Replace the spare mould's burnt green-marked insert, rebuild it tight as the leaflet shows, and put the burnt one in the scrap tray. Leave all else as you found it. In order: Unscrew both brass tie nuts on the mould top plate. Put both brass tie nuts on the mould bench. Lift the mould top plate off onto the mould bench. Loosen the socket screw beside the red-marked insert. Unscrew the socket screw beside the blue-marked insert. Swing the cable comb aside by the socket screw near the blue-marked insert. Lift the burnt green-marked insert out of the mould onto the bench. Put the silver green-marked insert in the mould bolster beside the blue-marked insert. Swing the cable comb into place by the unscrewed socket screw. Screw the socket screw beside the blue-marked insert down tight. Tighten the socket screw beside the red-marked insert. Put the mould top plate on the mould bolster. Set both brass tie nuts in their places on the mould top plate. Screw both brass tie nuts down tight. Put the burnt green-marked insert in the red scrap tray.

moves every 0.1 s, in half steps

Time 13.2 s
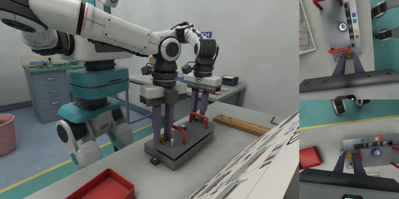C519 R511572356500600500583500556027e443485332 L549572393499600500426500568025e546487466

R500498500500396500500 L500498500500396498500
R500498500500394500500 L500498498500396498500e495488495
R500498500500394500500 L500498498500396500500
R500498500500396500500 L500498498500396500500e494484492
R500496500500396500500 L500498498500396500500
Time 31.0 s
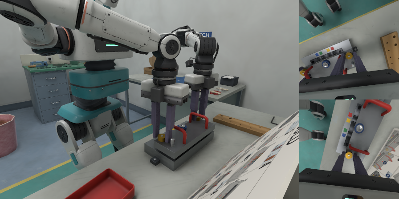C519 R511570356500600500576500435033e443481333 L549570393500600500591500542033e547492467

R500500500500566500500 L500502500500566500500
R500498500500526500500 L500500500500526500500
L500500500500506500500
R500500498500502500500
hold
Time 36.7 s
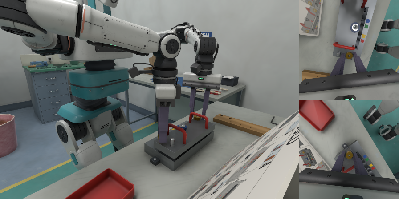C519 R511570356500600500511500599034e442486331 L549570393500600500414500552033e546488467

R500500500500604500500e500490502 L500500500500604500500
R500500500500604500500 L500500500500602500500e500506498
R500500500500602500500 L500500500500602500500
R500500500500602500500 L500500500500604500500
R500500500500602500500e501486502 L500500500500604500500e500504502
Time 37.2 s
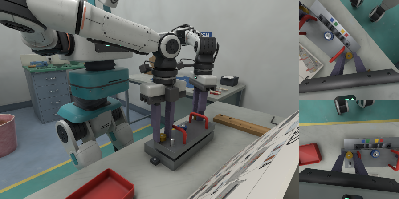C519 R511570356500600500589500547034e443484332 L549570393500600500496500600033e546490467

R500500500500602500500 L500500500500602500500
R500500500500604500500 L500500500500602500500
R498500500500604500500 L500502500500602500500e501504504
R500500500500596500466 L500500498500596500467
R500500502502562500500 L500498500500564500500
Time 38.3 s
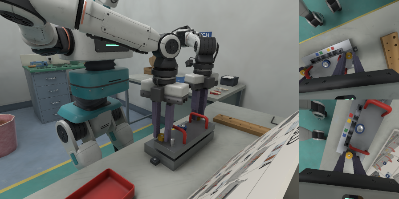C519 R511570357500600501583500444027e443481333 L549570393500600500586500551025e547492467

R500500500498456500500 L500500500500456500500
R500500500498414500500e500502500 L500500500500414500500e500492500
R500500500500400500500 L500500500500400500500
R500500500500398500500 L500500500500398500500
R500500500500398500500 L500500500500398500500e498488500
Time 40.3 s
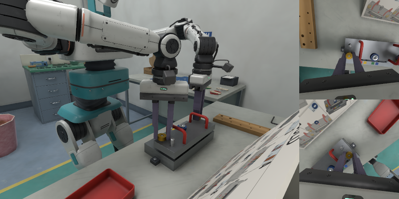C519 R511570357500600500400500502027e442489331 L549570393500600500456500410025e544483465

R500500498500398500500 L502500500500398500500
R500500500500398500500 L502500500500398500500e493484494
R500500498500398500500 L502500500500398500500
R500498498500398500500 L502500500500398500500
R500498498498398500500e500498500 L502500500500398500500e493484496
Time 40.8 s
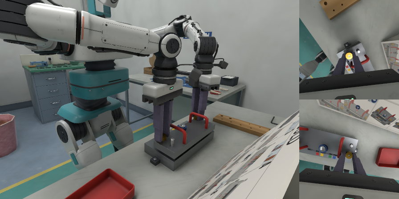C519 R511570357500600501442500418027e442491330 L549570393500600500549500413025e543480464

R500500500499398498500 L502500500500398500500
R500500500500398500500 L500500500500398500500
R500500500500404500500 L500498500500404500500e491482494
R500496500500440500500 L500496500500440500500
R500492500 L500492500
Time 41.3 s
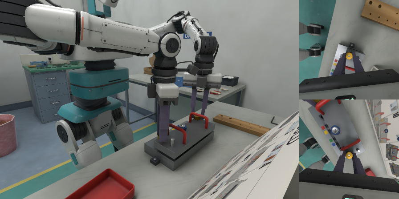C519 R511569356500600500514500401027e441491330 L549569393500600500595500470025e541475463

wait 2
L500500500500500500500
hold
R500498500
R500494500 L500494500
R500488500 L500488500
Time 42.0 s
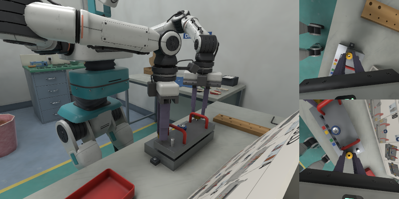C519 R511568356500600500513500401027e441491330 L549568393500600500595500470025e541475463

R500484500 L500482500
R500480498500504500500 L502480500500504500500
R498474485500530500500 L516476502500528500500
R496470468500560500500 L534476505500558500500
R494476451500580500500 L552498507500578500500e511522505
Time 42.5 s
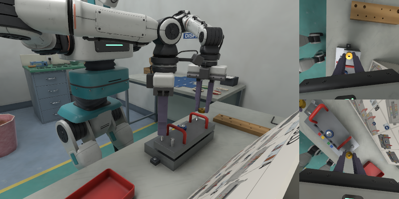C519 R511561352500600500482500402027e439488330 L554563393500600500582500443025e542475465

R491488438500592502500e477488492 L564526508500590500500e512538501
R491512438500598502500e481496493 L566544509500594500500e513552497
R493534447500598500500 L562552508500596500500e510556494
R495554464500598500500 L550562505500596498500e505556489
R497564479498598500500 L536568503499594498500e503552488
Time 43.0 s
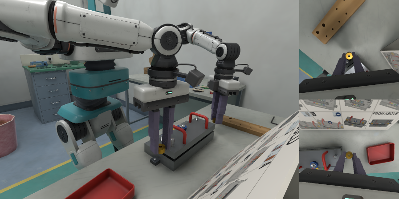C519 R509569338500600500410500456027e435489328 L570577395500600500507500400025e544488463

R499570489498598500500 L520562501499578498500
R501568496500594500500 L510546501500558498500
R500558500500580500500 L502532500500532500500
R500544500500560498500 L500522500500510500517
R500528500500534498500 L502512500
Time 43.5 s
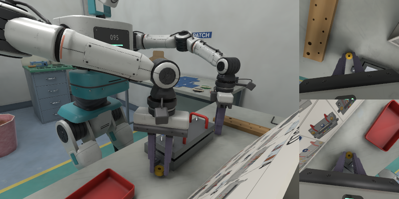C519 R508585337500600500403500526027e437496328 L572587396500600500472500404025e544497462

R498520500500512500515
R500512500 L498502500
R500506500
R500502500
hold
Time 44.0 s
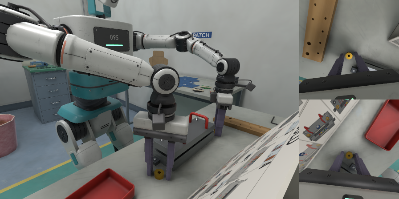C519 R508587337500600500404500528042e437498328 L572587395500600500472500404042e544497461

hold
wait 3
R500486500 L500486500
R500470500500500500540 L500470500500506500540
R500452500500508500540 L500454500500530500540
R500438500500518500540 L500440500500560500540
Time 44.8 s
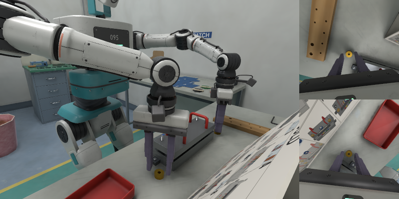C519 R508583337500600500404500529042e436495328 L572583395500600500467500406042e545494463

R501422502500526500540 L500426500500582500540e501460511
R504412509500528500540 L498416500500594500539e500458508
R511416523500530500520 L490412498500598500500e498458508
R520430542500530500500 L481418493500600500500
R526476558500530502500e534478519 L463446484502600500500
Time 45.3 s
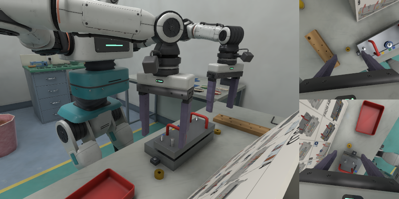C519 R510561341501600500415500552096e437486329 L570561395500600499408500460096e545484466

R529522563500530502500e544496522 L444482477502598500500
R522554545500528500500e535514515 L437522473500598500500
R511564521500524500500 L440550476500598500500
R502556507 L455564482500590500500e499528487
R500542502502504499500 L472562489500576500500
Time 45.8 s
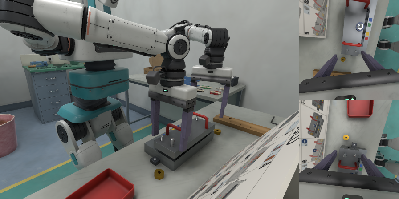C519 R516572352499600499431500572096e445489332 L555566389500600500418500557096e544487462

R500530500 L487552495500546500500
R500522498500500500500 L496542499
R502512499 L502530500
R500506500500500500460 L502520500500500500460
R498502500500500500460 L500512500500500500460
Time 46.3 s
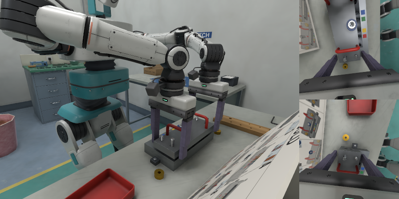C519 R516577352500600500431500572096e446491332 L553576388500600500431500573096e544493461

R498500500500500500460 L500506500500498500460
R500500500500500500460
R500500500500500500490 L500500500500500500460
R500500500500500500490 L500500500500500500490
R500500500500500500490 L500500500500500500490
L500500500500500500490
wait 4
R500496500 L500496500
R500494500 L500494500
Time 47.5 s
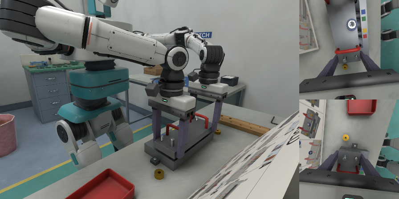C519 R516577352500600500431500572082e445491332 L553577388500600500431500572081e544493461

R500488500 L500488500
R500482500 L500482500
R500472500 L500472500
R500462500 L500462500
R502454500 L502454500
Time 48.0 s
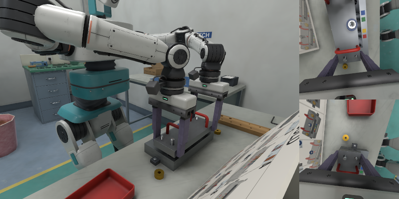C519 R516575352499600501431499572082e445490332 L553575388500600501431499572081e544492461

R500454502 L500442502
R500442502 L500442502
R498444500498500500500 L498448500
R498452501 L498456501e499480504
R500462502 L499462504e498478501
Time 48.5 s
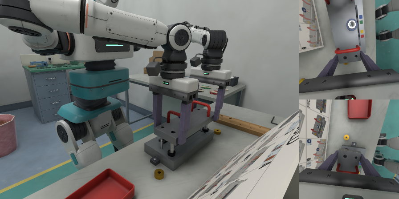C519 R516565352499600500431500572082e444486332 L553565388499600500431499572081e544487462

R498470501 L497472503e498486500
Le500496500
Le500496500
L500488502
hold
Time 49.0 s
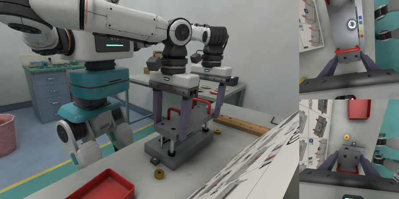C519 R516563352499600500431500572082e444485332 L553563388499600500431499572081e544486462

R500484508 L500484508
R507476522 L506478524e509486523
R516472541 L516472541e515482539
R524476560 L524476560e521484555
R526484569 L526484569e521486561
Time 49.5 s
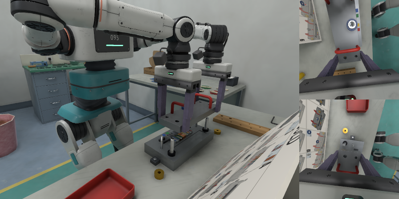C519 R520561362499600500431500572082e449484336 L558561398500600500431500572081e547484470

R528486569 L527488571e519488563
R528486569 L528486569e515490562
R527486571 L527486571e513492563
R525488570 L527486571e510496565
R528488569 L528488569e507496562
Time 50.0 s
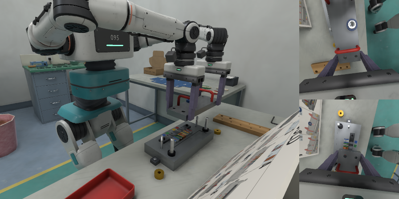C519 R529561381499600500431500572082e462483346 L566561417500600500431500572081e552483489

R528492567 L528490569e504494559
R528494569 L528494569e502498556
R526498569 L526498569e500502556
R526502567 L526502569e498506555
R526508567 L526506567e497508553
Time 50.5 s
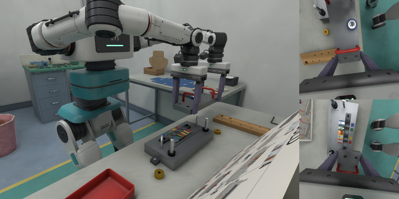C519 R537564399499600500431500572082e473485359 L575564435500600500431500572081e553485505

R525514562 L525514564e496510548
R524522560 L522522559e495514542
R521532553 L521530555e494514538
R519538546 L519538546e497520528
R514546535 L513544536e497518518
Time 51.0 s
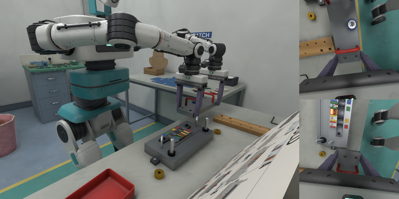C519 R544575414499600499431500572082e481493374 L582576450499600500431500572081e552490517

R508546525 L508544527e500518508
R503538513 L503536513e502518499
R501526504 L500524506e501508496
R498514501 L498512501e501504496
R498504500 L498502501e500500498
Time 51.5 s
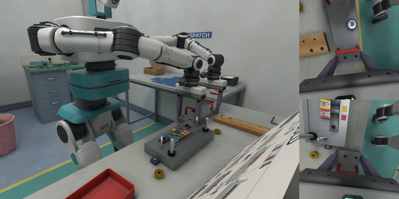C519 R545587417499600500431499572082e483501379 L583587453500600500431500572081e552495517

R498496500 L498496500e500498498
R496496499 L496496501e500500500
R498496500 Le500498498
hold
hold
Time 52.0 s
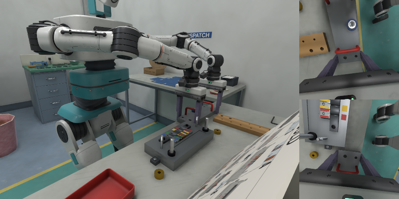C519 R545587417500600500431500572082e483501379 L583587453500600500431500572081e552495517

R498506500500496500515 L498506501500498500515
R498504500500494500500 L498504501500496500500
L498504500500496500500
L498504500500496500500
hold
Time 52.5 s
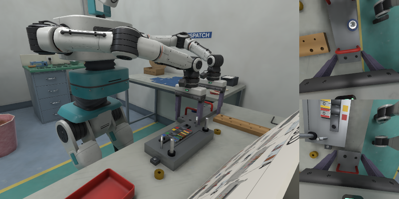C519 R545588417500600500430500571097e483501379 L583588453500600500430500571096e552495517

hold
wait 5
L500500502
hold
hold
hold
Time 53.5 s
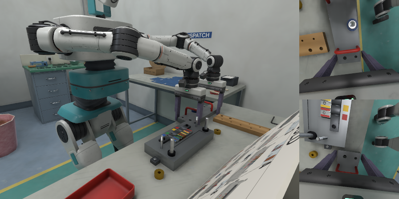C519 R545588417500600500429500570097e483501379 L582588453500600500429500571096e552495517

R500490500 L500490500
R500480500 L500478500
R500468500 L498468500
R499460498500504500460 L498460500500500500460
R494452492500530500460 L495442495500506500460
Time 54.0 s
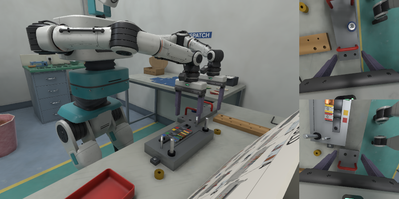C519 R545580416500600500432500573097e483498378 L582580453500600500430500571096e551493518

R488446482500560500460 L489428485500510500460
R474448466500578500500 L478424465500514500500e500464484
R461458451502588500460 L464430447502516500460
R454470439502592500460 L453444432502516500460
R453482434500594502461 L446462422500516502461
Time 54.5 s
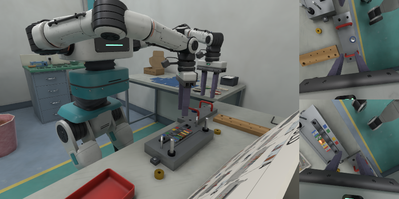C519 R536569404501600500504500600048e476487364 L573562440500600500440500580033e552485513

R451490434500594502500 L445476418500516502500e506484437
R451496434500594502500 L443484417500516500500e502480426
R449498433501594502500e452472446 L441486415500516500500
R449498433502592500500 L441490415500516500500
R451498434500592500500 L441492415498516500500
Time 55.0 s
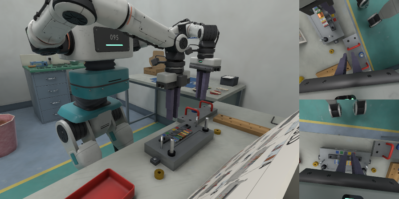C519 R523568388501600500575499566018e462479348 L558558419500600501452500588017e552481493

R451500434500594502500 L441496415498516501500
R451498434500594502500 L443502415500516502500e483500415
R449498433500594502500 L445516418500518500500
R449500433500592502500 L449536425498518500500
R453500434500590502500e443480473 L456558439498516500500
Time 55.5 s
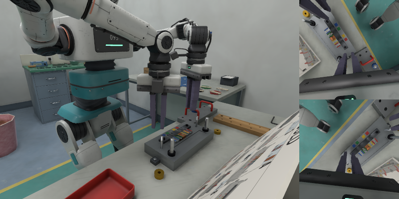C519 R508568367501600500597499475018e446475336 L541563395500600501469499595017e547483471

R461498444500578502500 L473566460498514500500
R468498457500560502500 L488562481498510500500
R481500477500534500500 L498544493
L498528500500502500500e499510496
L500516500e499502498
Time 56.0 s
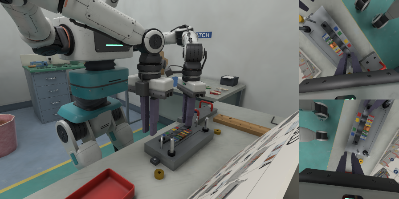C519 R502567360501600500581500441018e437472333 L538576391500600501475500597017e545491464

R500500500500500502500 L502510500500500500483e500504500
L502506500e501500504
hold
L500500500
L500500500500500500500
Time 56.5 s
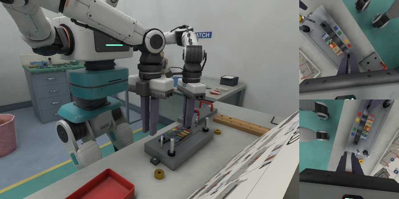C519 R502567360500600500581500441018e437472333 L539577391500600500475500597008e545491463

hold
hold
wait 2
L500502502500456500500
L500502502500412500500
L500502502500398500500e498490500
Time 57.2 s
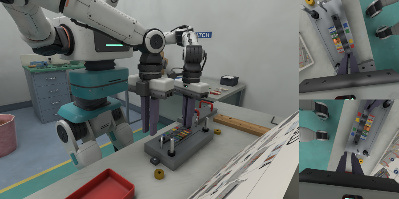C519 R502567360500600500581500441018e437472333 L539577391500600500437501578008e545491464

L500502502500398500500
L500502502500398500500
L500502502500398502500e497490495
L500502502500396502500
L500502502502402500510
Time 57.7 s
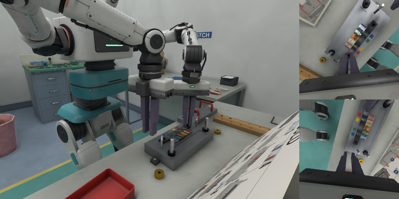C519 R502567360500600500581500441018e437472333 L539577391500600499400500492008e544488463

L500502502502438500500
L500502502500476500500
L500502502500494500500
hold
hold
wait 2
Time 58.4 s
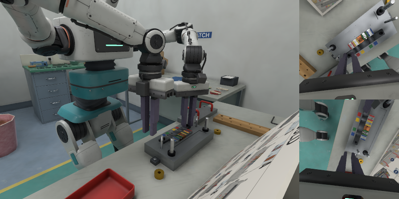C519 R502567360500600500581500441018e437472333 L539577391500600500404500472018e544488463

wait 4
L500500498
hold
hold
hold
R515476508500502500500 L500490500
R531458516500506500500 L500480500e498482501
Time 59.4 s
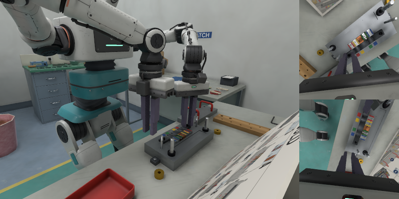C519 R503566360500600500580500441018e438471333 L539576391500600500404500473018e544488463

R546486528500510500500 L501462502
R556530533500510500500 L503446505
R542556523500510500500 L511432513
R518560511500508500500 L520426526
R503544503 L530438543e511466546
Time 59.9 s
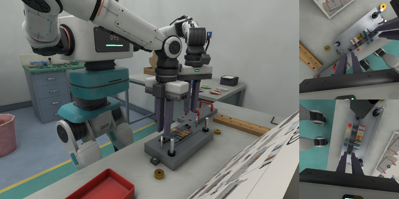C519 R513572366499600500575501434018e450475339 L541561394501600500404500472018e545479468

R500526500 L541458556e514472557
R500516500 L550484564
R500512500500500498483 L550506564
L537526549
R500504498 L522536528
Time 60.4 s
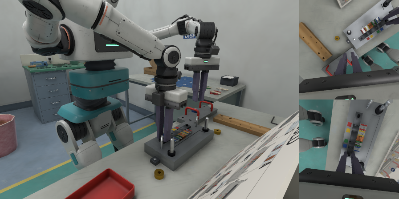C519 R513577366500600500575500434018e451478339 L553558409500600499404500473018e550478484

L509526513
hold
hold
hold
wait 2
R500500500500456500500
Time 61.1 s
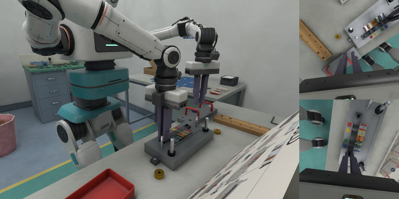C519 R514577366500600500575500434009e451478339 L554561411500600500404500472018e550479485

R500500500500410500500
R500500500498394500500
R500500500498392500500e500508498
R500500500500392500500
R500500500500392500500
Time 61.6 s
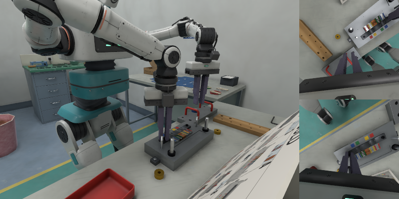C519 R514577366500600500598500522008e450481337 L554561411500600500404500472018e550479485

R500500500500392500500
R500500500500394500500
R500500500500394500500
R498500500500392500500e499506498
R498500500500392500500
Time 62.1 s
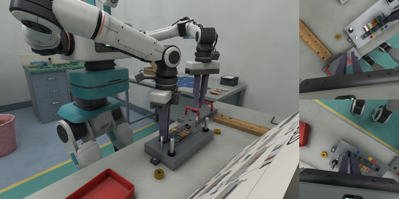C519 R514577366500600500532500595008e450484336 L554561411500600500404500472018e550479485

R498500500500394500500
R498500500500394500500
R498500500500392500500
R498500500500392500500e502502500
R499500498500392500500
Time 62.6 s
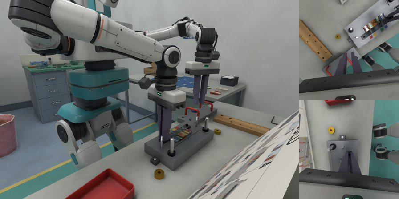C519 R514577367500600500436500577008e449487335 L554561411500600500404500472018e550479485

R499500498500394500500
R499500498498394500500
R499500498498392500500
R500500498498392500500
R500500498500394500500
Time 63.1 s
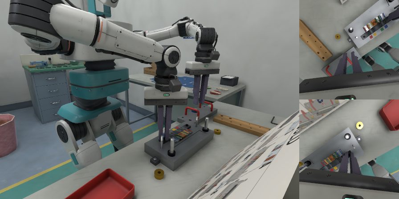C519 R514577367500600500401500486008e448489334 L554561411500600500404500472018e550479485

R500500498500394500500e500500500
R500500498498392500500
R500500498498392500500
R500500498500392500500
R500500498500394500500
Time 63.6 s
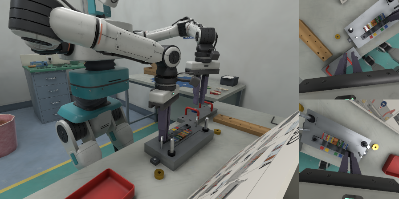C519 R513577367500600500460500408008e448491334 L554561411500600500404500472018e550479485

R500500498498394500500e500500500
R500500498499400498510
R500500498500434500500
R500500498500480500500
R500500500500540500500
